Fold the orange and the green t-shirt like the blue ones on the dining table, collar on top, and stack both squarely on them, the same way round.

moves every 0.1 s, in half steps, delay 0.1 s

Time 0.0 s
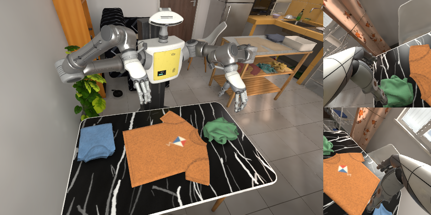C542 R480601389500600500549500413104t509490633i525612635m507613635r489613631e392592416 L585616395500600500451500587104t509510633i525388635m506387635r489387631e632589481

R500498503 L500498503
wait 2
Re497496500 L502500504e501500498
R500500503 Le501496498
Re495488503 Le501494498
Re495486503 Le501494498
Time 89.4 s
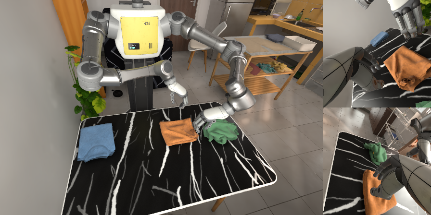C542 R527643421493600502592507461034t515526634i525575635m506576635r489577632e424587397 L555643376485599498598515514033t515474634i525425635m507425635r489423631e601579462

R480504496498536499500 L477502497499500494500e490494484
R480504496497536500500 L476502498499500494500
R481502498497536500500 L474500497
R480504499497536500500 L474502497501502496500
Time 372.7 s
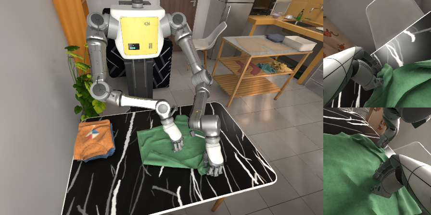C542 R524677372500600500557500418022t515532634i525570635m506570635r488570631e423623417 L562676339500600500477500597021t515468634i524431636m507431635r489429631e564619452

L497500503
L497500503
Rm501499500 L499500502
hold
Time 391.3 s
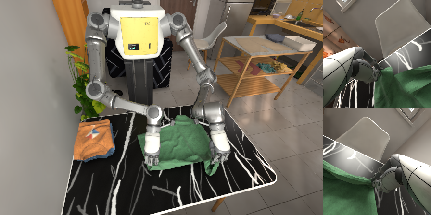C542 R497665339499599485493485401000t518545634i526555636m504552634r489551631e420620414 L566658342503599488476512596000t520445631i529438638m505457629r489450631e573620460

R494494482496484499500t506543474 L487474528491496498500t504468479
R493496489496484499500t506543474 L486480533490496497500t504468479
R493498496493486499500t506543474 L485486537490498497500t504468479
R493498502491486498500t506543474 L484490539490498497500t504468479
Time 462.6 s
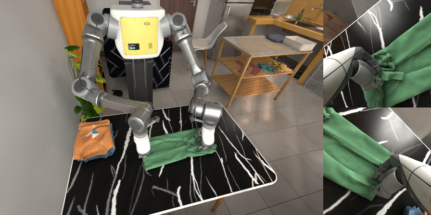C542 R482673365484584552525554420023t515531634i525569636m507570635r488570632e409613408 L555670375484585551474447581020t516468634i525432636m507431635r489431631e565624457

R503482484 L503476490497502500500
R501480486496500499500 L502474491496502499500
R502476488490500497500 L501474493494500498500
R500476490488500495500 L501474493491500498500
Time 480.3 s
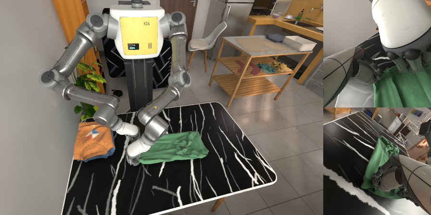C542 R467672375500600501600500502000t519552631i527559637m506548632r488555632e368608416 L474672347501600500590499543000t517456634i526444636m504449634r489449631e529613436

R516464505499502504500t508534479i490471485m499491496 L512464507498500506500t506456474
R528446507496502507500i489473486 L523448506497500510500t506456474
R534442509496502507500i490471485 L532444508497500510500t506456474
R538446510498504509500 L536446509500500510500t506456474
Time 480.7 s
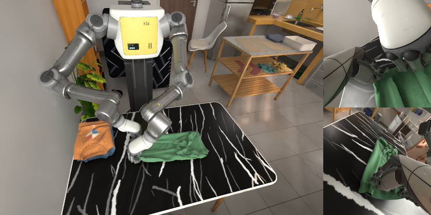C542 R469667375498600500600502501000t520555630i528557637m506543630r488552632e370606414 L475667348498600499590502543000t517456634i526444636m504449634r489449631e534614438

R539448509498504509500t498492503i497497499m501513505r500504500 L536448509500500510500t506456474
R542448509498504509500i498498499m501513505 L539450509498500512500t506456474
R544450510498504509500t500497500i498494498m501509504 L541452510500500510500t506456474
R548454511498504509500t501504497i498490497m500503502 L545454511500500510500t506456474
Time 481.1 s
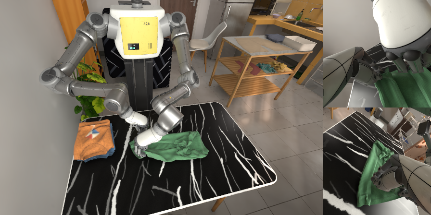C542 R478655377491600498600509498000t519552631i527559637m506548632r488555632e376602409 L484654349489599497590511543000t517456634i526444636m504449634r489449631e543615440

R552460512498506509500t500497500i498495499m500504502 L548460511500500510500t506456474
R557466513498506509500t499495501i498497499m500505502 L554466510498500512500t506456474
R557468513497506510500 L556468510498500512500t506456474
R557468513495506509500t499497500 L555470512500500510500t506456474
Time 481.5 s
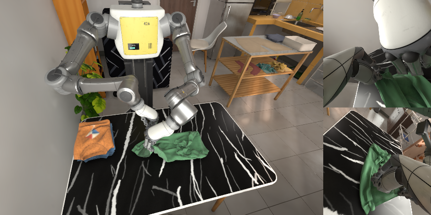C542 R488646379484599497599516494000t519550631i527557637m506549632r488556632e388599403 L494646351481598496588518543000t517456634i526444636m504449634r489449631e552615443

R558472511496506507500t499497500 L554472513500500510500t506456474
R560480513498506509500i500499500 L557480513500502510500t506456474
R561486514498506509500i501500500m500504503 L558488511500502510500t506456474
R562490512496508507500t500497501i500501500 L559492510501500511500t506456474
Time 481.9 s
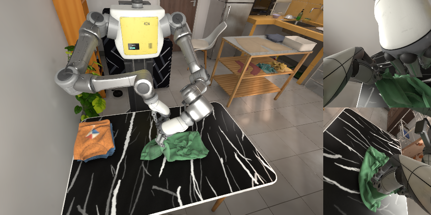C542 R501641381477597496597522489000t519548630i527556636m506550632r488556632e402595399 L506640353474596495587525542000t517456634i526444636m504449634r489449631e560615447

R562492512496508507500m500504502 L560492513501500511500t506456474
R562496512496506507500i500501500 L558496514501500508500t506456474
R561502514496506507500t500499500 L560504513501500508500t506456474
R561510514496506507500t500499500 L556510510500500510500t506456474
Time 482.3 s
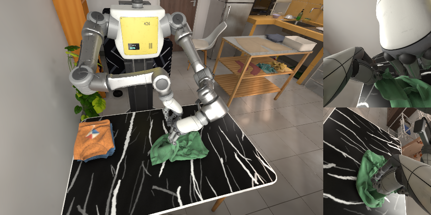C542 R514639383471596496594528483000t518546631i526555636m506553635r488556632e419593398 L519639355467594495585532542000t517456634i526444636m504449634r489449631e567615451

R560514513496506507500 L556514510500500510500t506456474
R560516513495506506500m500499500 L557518513501500508500t506456474
R558518514495506506500 L557518513501500508500t506456474
R557520513498506506500 L555520512501500508500t506456474
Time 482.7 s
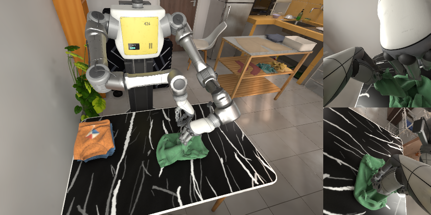C542 R528643385464593496591534478000t518545631i527554636m506554635r488556632e435592401 L531643357460591495582538542000t517456634i526444636m504449634r489449631e571616454

R552528509498504506500 L549528509501500508500t506456474
R549534509496504507500 L546534510501500508500t506456474
R546536510495504506500 L545536511501498508500t506457474
R545540511496504505500e569490536 L545538511501498508500t506457474
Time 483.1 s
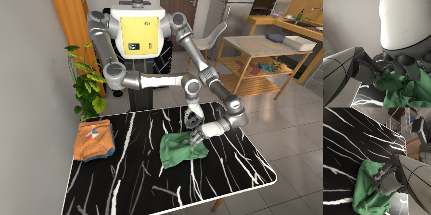C542 R539648387459591497589539475000t518545631i526554636m506553635r488556632e451591407 L541648359454589496580543543000t517456634i526444636m504449634r489449631e573615455

R545542511496502505500e569478536 L544540510501498506500t506457474
R542542509497502503500e569474539 L541542507501498506500t506456474
R538546508497502503500e570480550 L539546509502498504500t506457474
R527536504e560486547 L528536507t506457474
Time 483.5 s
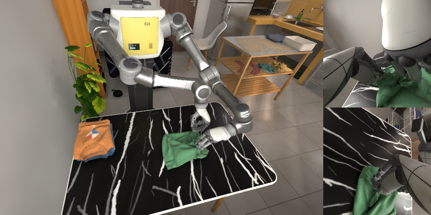C542 R550658389453588496585544472000t518545631i526554636m506553635r488556632e466587415 L553658361448585495575549544000t517456634i526444636m504449634r489449631e573612452

R512516505 L511516506500500500500t506457474
Lt506457474
Lt506457474
Lt506457474
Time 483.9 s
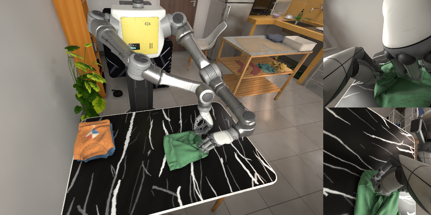C542 R554663390453588496585544471000t518545631i526554636m506553635r488556632e473585421 L557664361446584495574550545000t517456634i526444636m504449634r489449631e571606447

Lt506457474
L496496507t506457474
L494494508t506457474
L492492509t506457474
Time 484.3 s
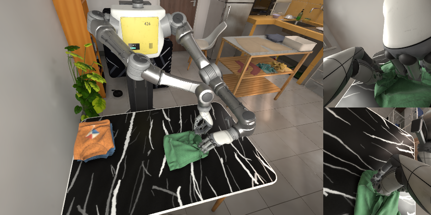C542 R554663390453588496585544471000t518545631i526554636m506553635r488556632e473586421 L557664361447584495575550545000t517456634i526444636m504449634r489449631e571607447

Lt506457474
Lt506457474
Lt506457474
Lt506457474
Lt506457474
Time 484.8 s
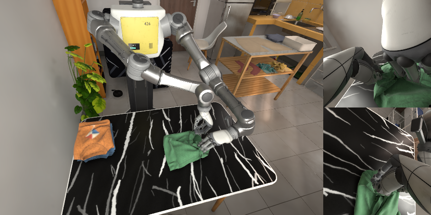C542 R554663390453588496585544471000t518545631i526554636m506553635r488556632e473586420 L557663361447585495575549545000t517456634i526444636m504449634r489449631e572609449

Lt506457474
Lt506457474
Lt506457474
Lt506457474
R487486500498502496500t500498500i502506502m500502500r500501500 Lt506457474
R468462497499504489500t498490501i502511503m501509501r500507500e443468440 Lt506457474
R447448495500504484500t497482501i501519503m501516501r500512500e412456421 Lt506457474
R434446495501504483500t497482501i501518502m500517500r500516500 Lt506457474
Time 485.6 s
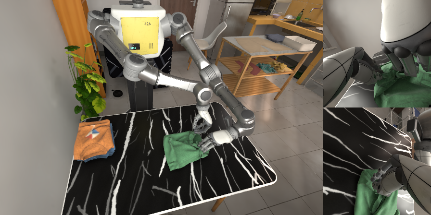C542 R552660389456590495586540469000t517542631i528559637m506556635r488558632e467583414 L557663361447584495575550545000t517456634i526444636m504449634r489449631e572609449

R431454495502504481500i499510499r500510500 Lt506457474
R426468496502502481500t499496501i499508498m500505500r500506500 Lt506457474
R420478497504500483500t500500501i499504497e388520463 Lt506457474
R417480497504500483500i499502499 Lt506457474
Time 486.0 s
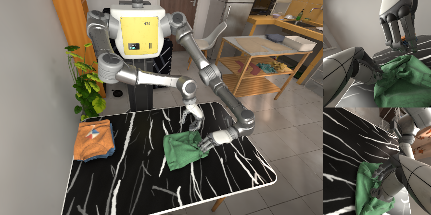C542 R540651388468595496590529467032t515525632i527573639m506573635r488572632e443578400 L556663361447585495575549545000t517456634i526444636m504449634r489449631e572608449

R417480497502500481500t500502501i499499499 Lt506457474
R417482497502500481500 Lt506457474
R417490497504500483500 Lt506457474
R419500495504498485500 Lt506457474
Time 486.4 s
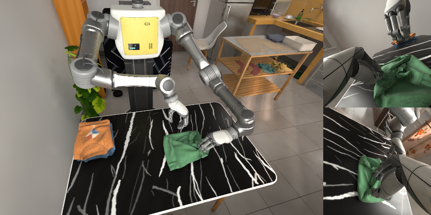C542 R521647387484599497594514468032t515526634i526575636m507573636r488574632e418583395 L556663361447585495575549545000t517456634i526444636m504449634r489449631e572609449

R419508498505498488500 Lt506457474
R419512498503498490500t500501500i499499499e407508512 Lt506457474
R419510498503496490500 Lt506457474
R419510498503496490500 Lt506457474
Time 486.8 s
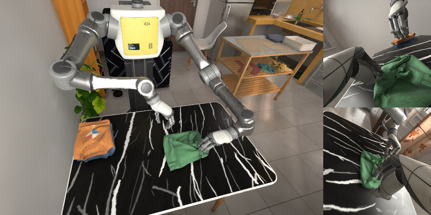C542 R507648387493600498595506469031t515527634i525575636m507573636r488574632e395586397 L556663361447584495575549545000t517456634i526444636m504449634r489449631e572609449

R433510500502498491500 Lt506457474
R466504501 Lt506457474
R492500501501500498500 Lt506457474
Lt506457474
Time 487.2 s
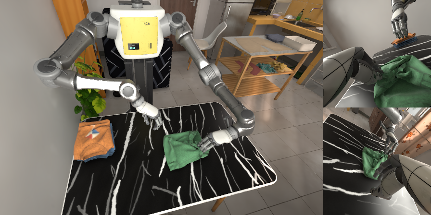C542 R492650386500600499596500471030t515527634i525574635m507573636r488574632e380587401 L556663361447585495575549545000t518456634i526444636m504449634r489449631e572608449

Lt506457474
Lt506457474
Lt506457474
L495492503t506457474
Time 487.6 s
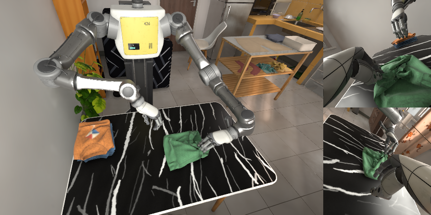C542 R492650386500600500596500471030t515527634i525574635m507573636r488574632e380587401 L556663361447585495575549545000t518456634i526444636m504449634r489449631e572608449

L487474503498500496500t506457474
L480456502498500493500t506457474
L475450503498502493500t506457474
L473448501498502493500t506457474
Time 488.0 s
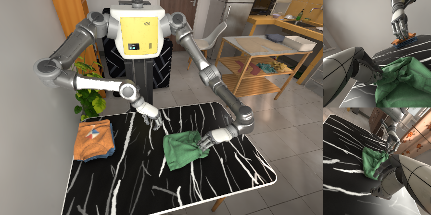C542 R492650386500600500596500471030t515527634i525574635m507573636r488574632e380587401 L555660361449586495576548544000t517456634i526444636m504449634r489449631e574612453

L467452499499502492500t506457474
L464458499499502492500t506457474
L461458497498504493500t506457474
L461458497498504493500t506457474
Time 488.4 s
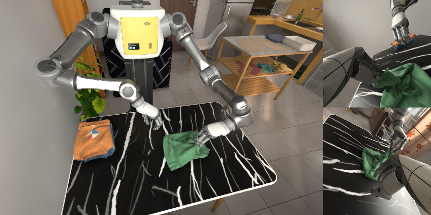C542 R492650386500600500596500471030t515527634i525574635m507573636r488574632e380587401 L548649360455589495580543542000t518456634i526444636m504449634r489449631e576614456

L460458498499504492500t506457474
L460460498499504492500t506457474e500488490
L460462498498502490500t506457474
L457468496498502490500t506457474
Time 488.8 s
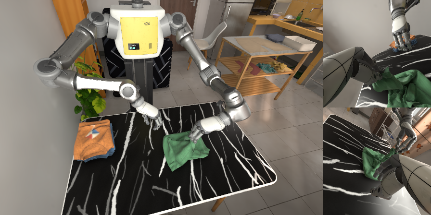C542 R492650386500600500596500471030t515527634i525574635m507573636r488574632e380587401 L540641359461592495584538540000t518456634i526444636m504449634r489449631e576613455

L451474496499504489500t506457474
L448478497500504487500t506457474
L447480495500502487500t506457474
L447480495500502487500t506457474
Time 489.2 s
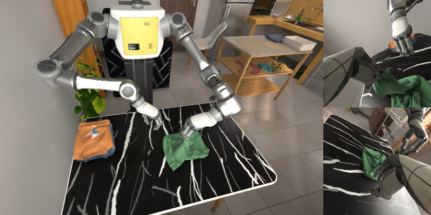C542 R492650386500600500596500471030t515527634i525574635m507573636r488574632e380587401 L530635358469595495588530537000t518456634i526444636m504449634r489449631e574612452

R500498503 L447480495500502487500t506457474
L453482495500502487500t506457474
L471488497t506457474
Lt506457474
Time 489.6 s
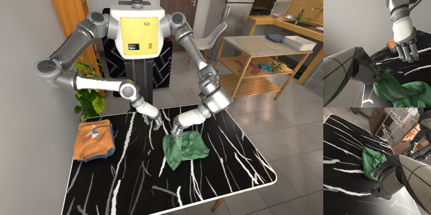C542 R492650386500600500596500471030t515527634i525574635m507573636r488574632e380587401 L521632357477597496590522537000t518456634i526444636m504449634r489449631e570609448

Lt506457474
L502498504t506457474
Lt506457474
Lt506457474
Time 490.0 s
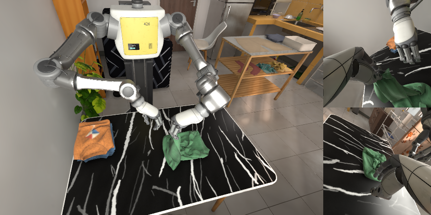C542 R492650386500600500596500471030t515527634i525574635m507573636r488574632e380587401 L519631356479598496591521536000t518456634i526444636m504449634r489449631e570609447

Lt506457474
R496498502 L496498502t506457474
R477498502500502500500 L478502498501500496500t506457474
R459498503500504500500 L458504494501498493500t506457474
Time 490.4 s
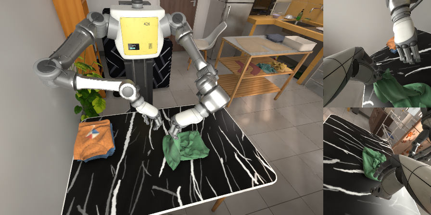C542 R491650386500600500596500471030t515527634i525574635m507573636r488574632e380587401 L518631356479598496591520536000t518456634i526444636m504449634r489449631e569609447

R449498502500504500500 L449506492502496491500t506457474
R446498503500504500500 L447506493502498491500t506457474
R448500504500506500500 L449506492500498490500t506457474
R451500504500506500500 L451508494499498492500t506457474
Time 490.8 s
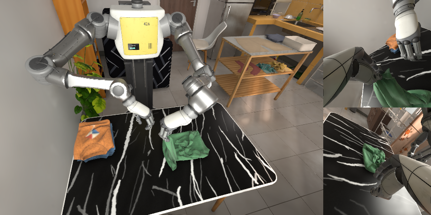C542 R480650386500600500595499468030t515527634i525574635m507573636r488574632e371586404 L507633354486599498591514538000t518455634i526444636m504449634r489449631e564609444

R453498503502504501500e462484515 L454512493501498493500t506457474
R453498503500504503500e466480513 L454516493501496493500t506457474
R455498502499506502500 L457522493501496493500t506457474
R458500501500506500500 L458526494501498493500t506457474
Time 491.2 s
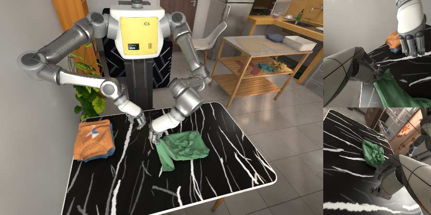C542 R471650386500600500593500464030t515527634i525574635m507573636r488574632e361584409 L499636352491600499591509540000t518455634i526444636m504449634r489449631e557608440

R459500503500504500500 L458528494501498493500t506457474
R459498503500504500500 L459526493499496492500t506457474
R458498501502506501500 L461526494499498492500t506457474
R462498502502506501500 L464524496501498493500t506457474
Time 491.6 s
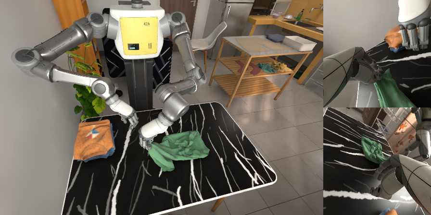C542 R460650386500600500592500460030t515527634i525574635m507573636r488574632e353582413 L488643350498600500591502542000t518455634i526444636m504449634r489449631e549609437

R477498502 L477516499t506457474
Lt506457474
Lt506457474
Lt506457474
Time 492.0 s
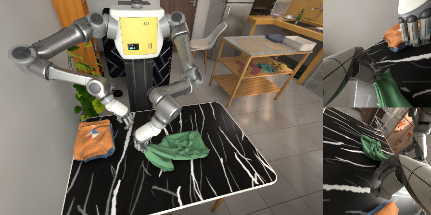C542 R456650386500600500591500458030t515527634i525574635m507573636r488574632e349580416 L484646350500600500590500543000t518455634i526444636m504449634r489449631e545609436

Lt506457474
Lt506457474
L502498501t506457474
L503500500t506457474
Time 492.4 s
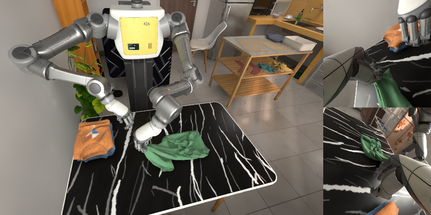C542 R456650386500600500591500458030t515527634i525574635m507573636r488574632e349580416 L484646350500600500590500543000t518455634i526444636m504449634r489449631e545609436

Lt506457474
Lt506457474
Lt506457474
Lt506457474
R503498500 L513490506499500502500t506457474
R509498495498498499500 L538478510498502506500t506457474
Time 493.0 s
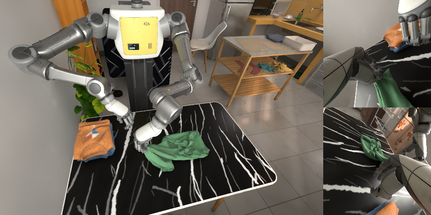C542 R456650386500600500591500458030t515527634i525574635m507573636r488574632e349580416 L485647349500600500591500543000t518455634i526444636m504449634r489449631e544609436

R514498489 L558468514498502512500t506457474
R517498488499496502500 L566464518498502512500t506457474
R516498487499496502500 L566464518498504512500t506457474
R517498483 L566468518498504512500t506457474
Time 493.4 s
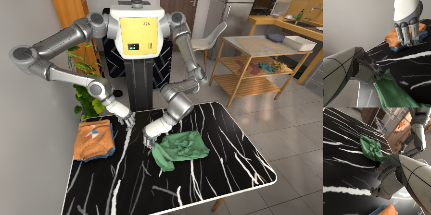C542 R459650384500600500592500460030t515527634i525574635m507573636r488574632e352580414 L495641351494600498591506541000t518455634i526444636m504449634r489449631e554610439

R524498473500496500500 L567476516499502514500t506457474
R537498461500494500500 L570486516499500514500t506457474
R546498450 L574496517500500516500t506457474
R547498448498496499500e558492464 L576498518499500517500t506457474
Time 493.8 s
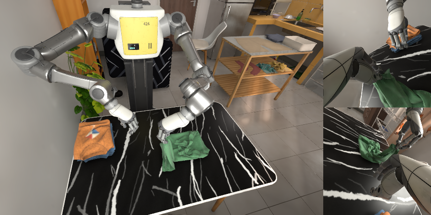C542 R462650379500600500593500463030t515527634i525574635m507573636r488574632e358579410 L507636354485599497591515540000t518455634i526444636m504449634r489449631e564611445

R546498450498494499500 L574500517497500516500t506457474
R548498451 L570504516499500514500t506457474
R550502455499496502500 L564512514499500514500t506457474
R553508458497496500500 L558522511500498513500t506457474
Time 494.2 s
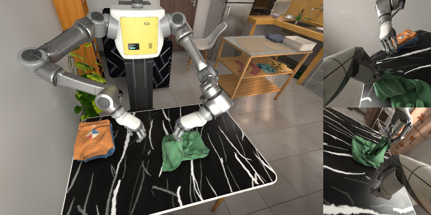C542 R474651366500600500594500466030t515527634i525574635m507573636r488574632e370577403 L524636358472596495588527539000t518456634i526444636m504449634r489449631e572613452

R557510459498496499500 L556528510503498513500t506457474
R556510460498496499500 L556530510503498513500t506457474
R554510459 L555530512500498513500t506457474
R554510459498496499500 L555530512500498513500t506457474
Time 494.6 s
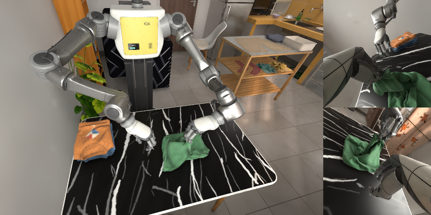C542 R486653356500600500595500470030t515527634i525574635m507573636r488574632e384578397 L537642359463593495584536541000t518456634i526444636m504449634r489449631e575614456

R544508469 L544522510501498508500t506457474
R521502486 L522510505500498503500t506457474
R503498500 Lt506457474
Lt506457474
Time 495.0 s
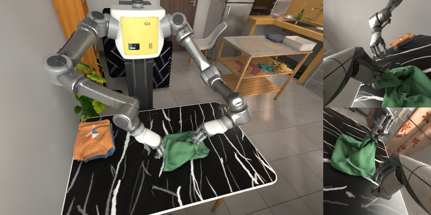C542 R495655349500600500596500471030t515527634i525574635m507573636r488574632e396579395 L546647361456590495581542542000t518456634i526444636m504449634r489449631e577615457

Lt506457474
Lt506457474
Lt506457474
Lt506457474
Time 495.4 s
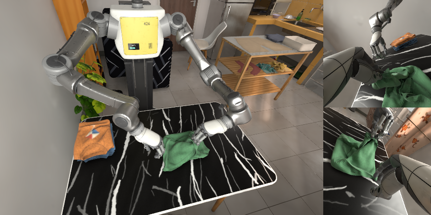C542 R495655349501600500596499471030t515527634i525574635m507573636r488574632e395580395 L545647361457590494581541542000t518456634i526444636m504449634r489449631e577614457

L497498500t506457474
Lt506457474
L497498503t506457474
Lt506457474
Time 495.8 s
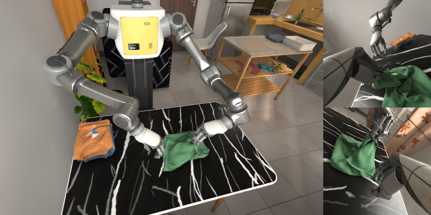C542 R495655349501600500596499471030t515527634i525574635m507573636r488574632e395580395 L545647360457590494581541542000t518456634i526444636m504449634r489449631e577614457

Lt506457474
R502498501t500501500m500499500r500499500 Lt506457474
R513506497t500502500 Lt506457474
R526514493t501511498i500495499m500496499 Lt506457474
R533520494t500501500i500499500m500499500 Lt506457474
